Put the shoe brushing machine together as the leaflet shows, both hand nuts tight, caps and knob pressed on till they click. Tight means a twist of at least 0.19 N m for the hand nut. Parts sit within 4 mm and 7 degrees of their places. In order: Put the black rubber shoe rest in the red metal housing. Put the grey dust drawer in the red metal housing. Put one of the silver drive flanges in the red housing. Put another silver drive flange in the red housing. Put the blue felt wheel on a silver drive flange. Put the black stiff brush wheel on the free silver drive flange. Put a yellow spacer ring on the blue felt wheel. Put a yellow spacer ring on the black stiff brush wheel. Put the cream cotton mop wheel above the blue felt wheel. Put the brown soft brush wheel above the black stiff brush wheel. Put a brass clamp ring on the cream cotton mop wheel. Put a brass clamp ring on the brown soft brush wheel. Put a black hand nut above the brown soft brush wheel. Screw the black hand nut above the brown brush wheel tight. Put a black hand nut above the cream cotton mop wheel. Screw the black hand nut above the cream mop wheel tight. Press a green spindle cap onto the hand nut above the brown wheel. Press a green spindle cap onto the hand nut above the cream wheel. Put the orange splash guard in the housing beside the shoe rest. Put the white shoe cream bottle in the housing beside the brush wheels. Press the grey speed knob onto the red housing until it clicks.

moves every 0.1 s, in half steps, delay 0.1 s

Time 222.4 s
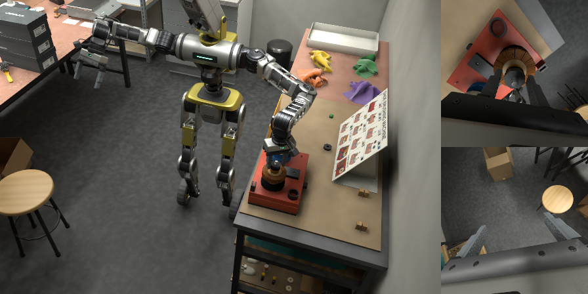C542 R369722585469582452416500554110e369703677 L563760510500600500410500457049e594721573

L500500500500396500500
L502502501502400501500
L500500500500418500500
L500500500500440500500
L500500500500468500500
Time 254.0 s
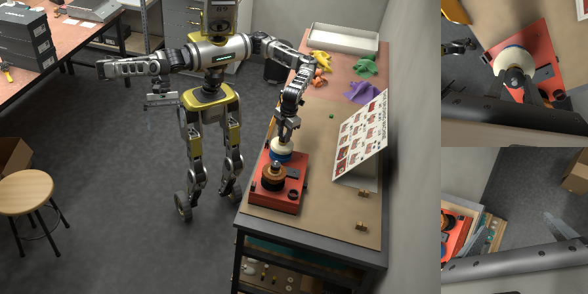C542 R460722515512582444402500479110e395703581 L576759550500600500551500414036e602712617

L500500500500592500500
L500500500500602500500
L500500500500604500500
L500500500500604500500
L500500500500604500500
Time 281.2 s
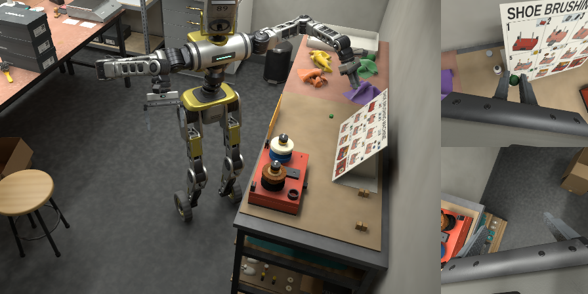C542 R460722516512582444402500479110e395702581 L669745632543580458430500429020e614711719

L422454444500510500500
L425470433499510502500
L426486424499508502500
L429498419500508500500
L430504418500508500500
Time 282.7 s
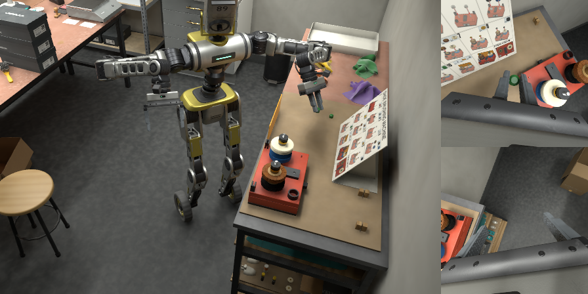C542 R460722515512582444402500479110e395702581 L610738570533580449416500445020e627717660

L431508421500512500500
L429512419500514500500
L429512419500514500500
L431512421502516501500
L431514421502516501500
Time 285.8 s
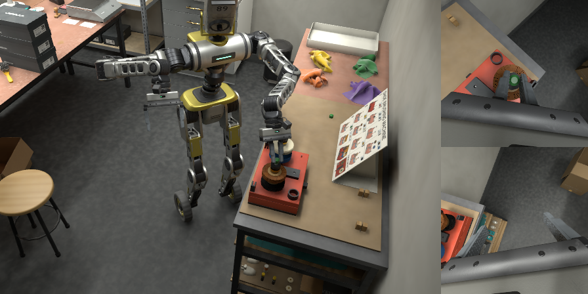C542 R460722515512582444402500479110e395702581 L564752508513582444403500477020e582718605

hold
hold
L499500502
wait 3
L500508500
L500514500
L500518500
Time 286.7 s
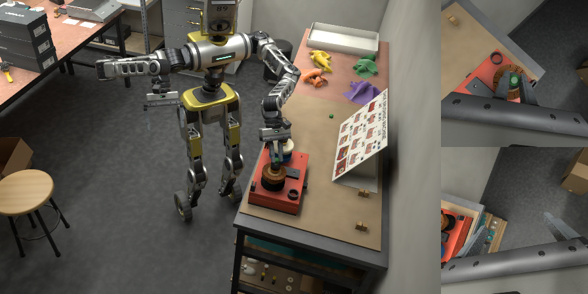C542 R460722516512582444402500479110e395702581 L564752508513582444403500477020e582718605

L500518500
hold
L500518500
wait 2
L500508500
L500500500
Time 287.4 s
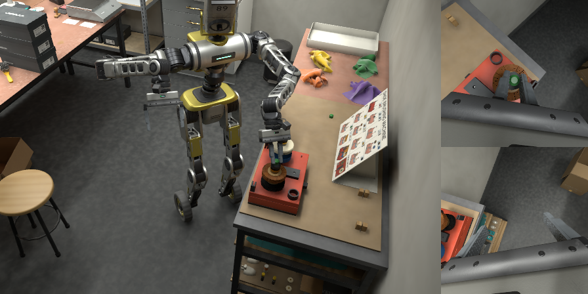C542 R460722516512582444402500479110e395702581 L564753508514581443403500477020e582719606

L500498500
hold
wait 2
L500498500500500500516
hold
hold
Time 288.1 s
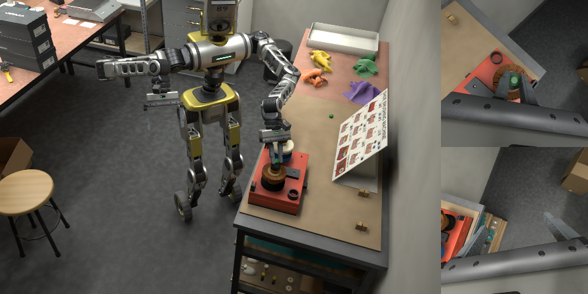C542 R460722515512582444402500479110e395702581 L564753508513582444403500477028e582719605

hold
L499488509
L495464521
L499450536500498500500
L511454551
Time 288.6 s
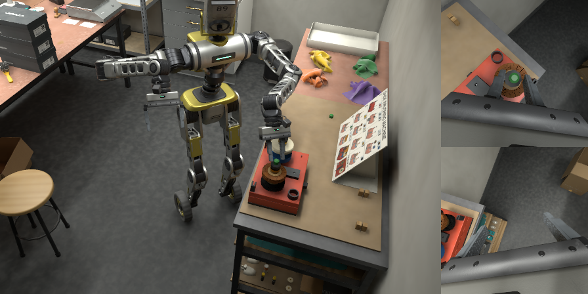C542 R460722515512582444402500479110e395702581 L563748511514582444403500476036e586716607

L528474565500496500503
L549500577500494500500
L561516584502492501500
L563520585502492501500
L562522586502492501503
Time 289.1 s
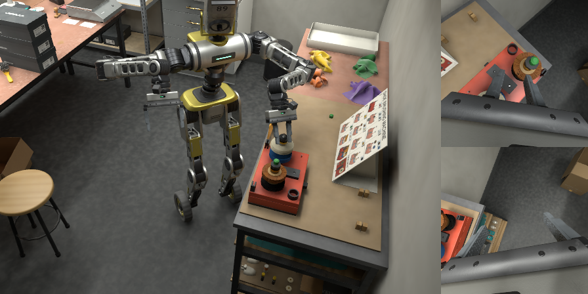C542 R460722515512582444402500479110e395702581 L575745530516581444404500472039e606719621

L562522586500492500500
L562524586501492498500
L560526585503494499500
L557528586502496501500e547506591
L556530587502496501500
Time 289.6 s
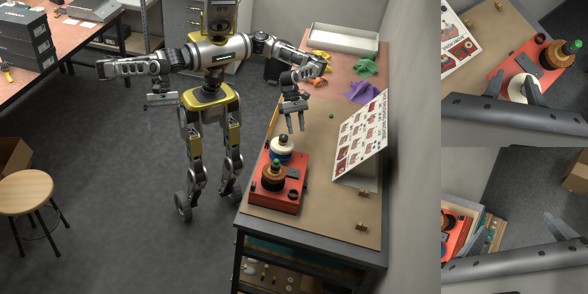C542 R460722515512582444402500479110e395702581 L591751554520581445406500466042e622723644

L556532587
L553534585500498500500
L552534587500498500500
L552534587502498501500
L553532585502498501500
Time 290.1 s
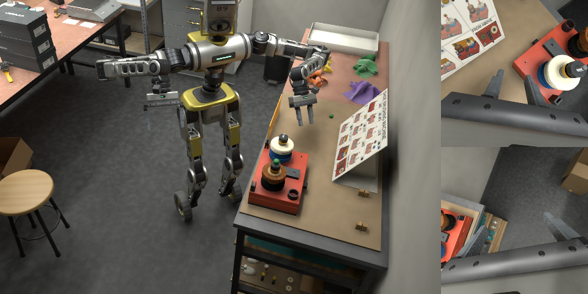C542 R460722515512582444402500479110e395702581 L604759575521581446407500463042e628724668

L551534584
L551534584500496500500
L553536585
L554536584
L554536584503498499500
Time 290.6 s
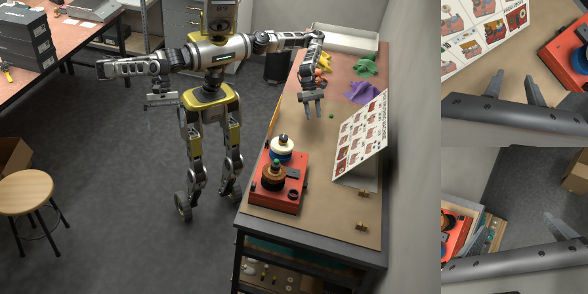C542 R460722515512582444402500479110e395702581 L620769601522581446408500461042e623716703

L555538582503496499500
L555538582500496500500
L555538582500496500500e461470556
L555538582500496500500e465472544
L555538582500496500500e470470533
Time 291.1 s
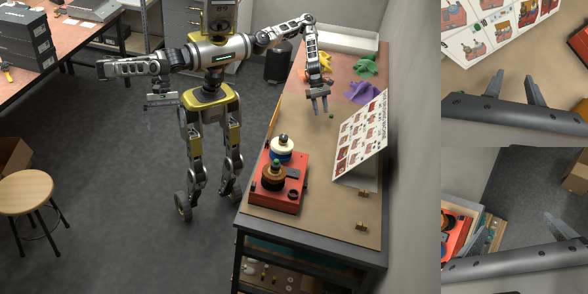C542 R460722515512582444402500479110e395702581 L634778621524582448409500459042e615707717

L554540584502496501500e475472526
L554538581500496500500e481476516
L555538579500496500500e489478505
L549534573e493486503
L541526557501498498500
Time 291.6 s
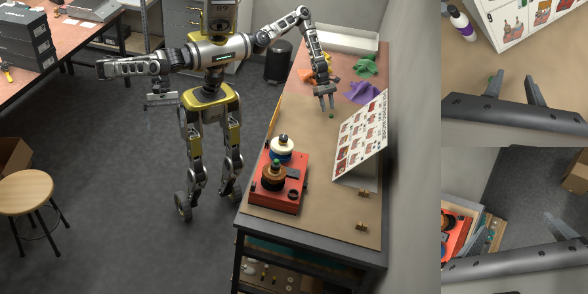C542 R460723516512582444402500479110e395702581 L650790646526582449411500455042e608700723

L525514537
L509506516
hold
hold
L505518493
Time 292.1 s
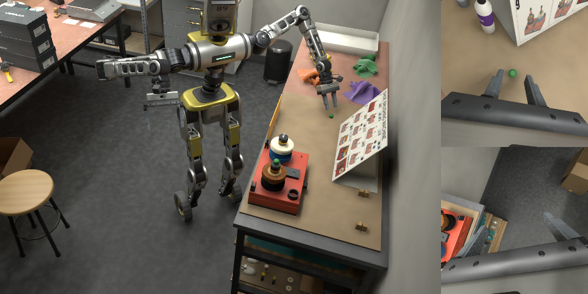C542 R460722515512582444402500479110e395702581 L655792652527582449411500454042e608700724

L509534487501500503500
L510538485
L509532487
L506528492
L505524493
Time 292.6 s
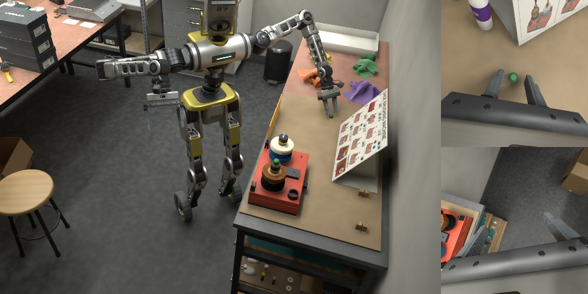C542 R460722515512582444402500479110e395702581 L657801649526582449411499454042e613706719

L502516497
hold
hold
hold
L501500498500500500460
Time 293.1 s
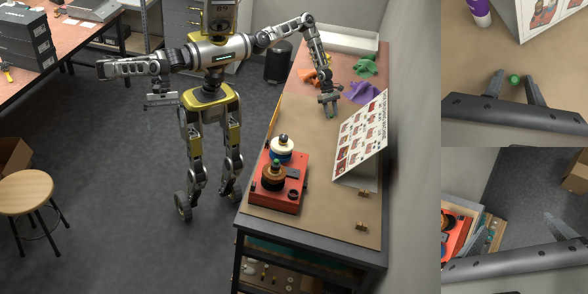C542 R460722515512582444402500479110e395702581 L657803648526582449411499454042e614706718

L500500500500500500460
L500500500500500500470
hold
L499484497
L495460494
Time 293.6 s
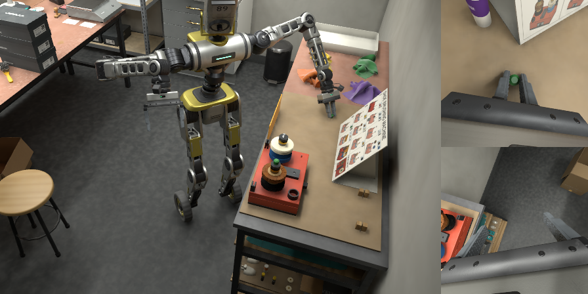C542 R460722515512582444402500479110e395702581 L657802648526582449411499454020e614706718

L480446479
L457450456
L443458439
L437460430
L436460427
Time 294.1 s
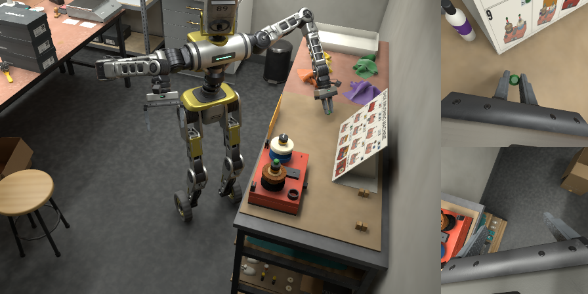C542 R460722515512582444402500479110e395702581 L646789636526582449411500454020e612703720

L435462426
L435462426
L434462427
L434464427500498500500
L434464427
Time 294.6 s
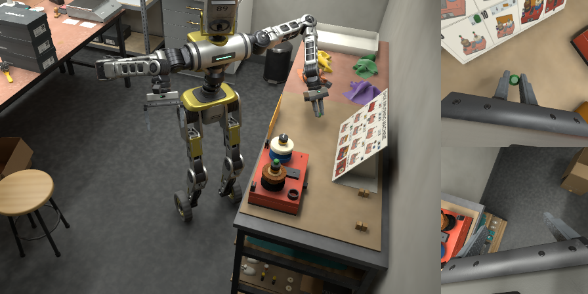C542 R460722516512582444402500479110e395702581 L627779616526582449411500454020e618711712

L434462427
L434462427
L434462427
L435462426e527530394
L434464427e518524386
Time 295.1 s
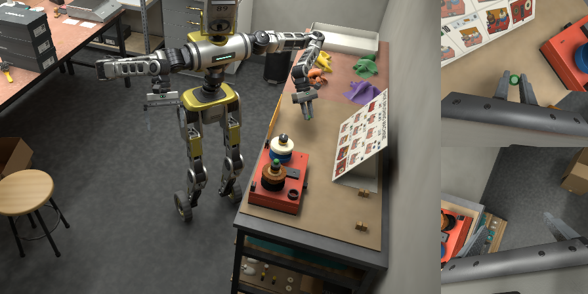C542 R460722516512582444402500479110e395702581 L611769598526582449412500453020e626720694

L435462428e507522381
L434464427e496516376
L434462427
L434462427
L434462427500498500500
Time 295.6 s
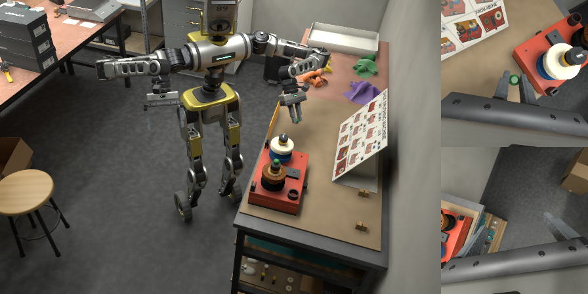C542 R460722515512582444402500479110e395702581 L593759578526582450412500453020e627725662

L434462427
L435462428
L441466437
L452474450
L468484466
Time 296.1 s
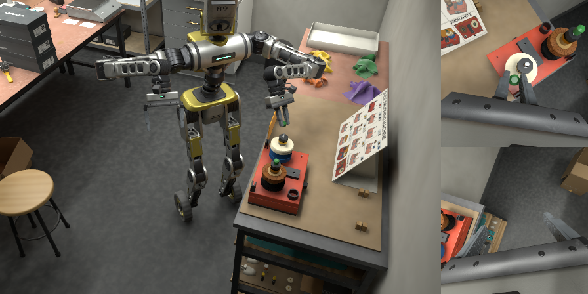C542 R460722515512582444402500479110e395702581 L576749559527583450412500452020e616722633

L487492484
hold
hold
hold
L507500486
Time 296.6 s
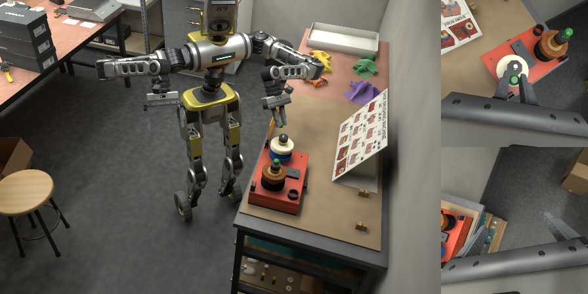C542 R460722516512582444402500479110e395702581 L573747556527582450412500452020e612721628

L516502470498500499500
L517502465
L515502471
L510504482
L505510493
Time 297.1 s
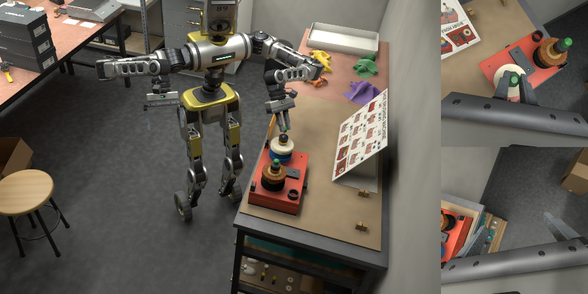C542 R460722515512582444402500479110e395702581 L577748549527582449412500452020e611721626

L500512500
L499512502
L500514500
L500512500
L500506500
